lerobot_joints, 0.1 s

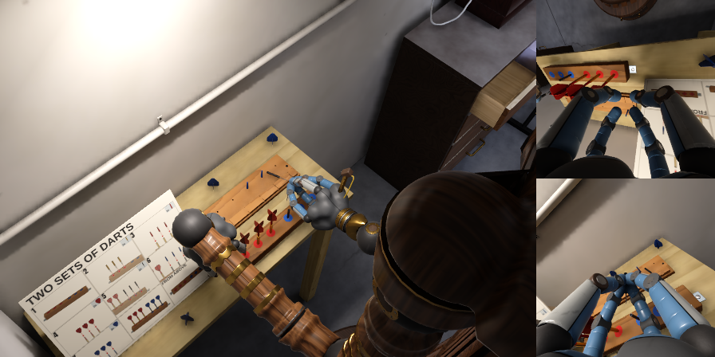R joints -21 -23 -13 98 -85 -37 -100, 538 -71 157, 95 -6 -30, -30 -16 -94, 0, tips 0 -9 179, 11 0 179, 1 11 179, -11 1 179. L joints -19 -3 25 106 20 -99 -53, 536 204 150, 9 -31 -95, -61 74 -30, 28, tips 0 24 178, 24 0 179, 0 -24 179, -24 0 179. Torso joints 712. Base. Camera 46 576 1431, 37 -40 -84, -70 -71 3
{"right_j1.pos": -21.1, "right_j2.pos": -23.0, "right_j3.pos": -13.4, "right_j4.pos": 98.5, "right_j5.pos": -85.0, "right_j6.pos": -36.8, "right_j7.pos": -99.8, "right_grip.pos": 0, "right_thumb_x.pos": 0.0, "right_thumb_y.pos": -8.5, "right_thumb_z.pos": 178.8, "right_index_x.pos": 10.6, "right_index_y.pos": -0.2, "right_index_z.pos": 179.4, "right_middle_x.pos": 0.6, "right_middle_y.pos": 10.7, "right_middle_z.pos": 178.5, "right_ring_x.pos": -10.8, "right_ring_y.pos": 1.0, "right_ring_z.pos": 178.7, "left_j1.pos": -19.1, "left_j2.pos": -2.9, "left_j3.pos": 24.8, "left_j4.pos": 106.4, "left_j5.pos": 20.2, "left_j6.pos": -99.3, "left_j7.pos": -53.2, "left_grip.pos": 15, "left_thumb_x.pos": 0.0, "left_thumb_y.pos": 23.9, "left_thumb_z.pos": 178.5, "left_index_x.pos": 24.2, "left_index_y.pos": -0.1, "left_index_z.pos": 179.1, "left_middle_x.pos": 0.2, "left_middle_y.pos": -24.1, "left_middle_z.pos": 178.7, "left_ring_x.pos": -23.5, "left_ring_y.pos": -0.2, "left_ring_z.pos": 178.7, "t1.pos": 711.7, "forward.pos": 0.0, "left.pos": 0.0, "turn_left.pos": 0.0}

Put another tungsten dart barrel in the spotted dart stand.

{"right_j1.pos": -26.0, "right_j2.pos": -22.6, "right_j3.pos": -11.5, "right_j4.pos": 90.6, "right_j5.pos": -104.7, "right_j6.pos": -41.8, "right_j7.pos": -92.9, "right_grip.pos": 0, "right_thumb_x.pos": 0.0, "right_thumb_y.pos": 3.6, "right_thumb_z.pos": 171.6, "right_index_x.pos": -8.0, "right_index_y.pos": -0.5, "right_index_z.pos": 167.8, "right_middle_x.pos": 0.2, "right_middle_y.pos": -6.6, "right_middle_z.pos": 168.0, "right_ring_x.pos": 6.6, "right_ring_y.pos": -0.1, "right_ring_z.pos": 168.2, "left_j1.pos": -19.1, "left_j2.pos": -2.9, "left_j3.pos": 24.8, "left_j4.pos": 106.4, "left_j5.pos": 20.2, "left_j6.pos": -99.3, "left_j7.pos": -53.2, "left_grip.pos": 15, "left_thumb_x.pos": 0.0, "left_thumb_y.pos": 23.8, "left_thumb_z.pos": 178.5, "left_index_x.pos": 24.4, "left_index_y.pos": -0.1, "left_index_z.pos": 178.8, "left_middle_x.pos": 0.2, "left_middle_y.pos": -24.1, "left_middle_z.pos": 178.6, "left_ring_x.pos": -23.5, "left_ring_y.pos": -0.2, "left_ring_z.pos": 178.7, "t1.pos": 711.9, "forward.pos": 0.0, "left.pos": 0.0, "turn_left.pos": 0.0}
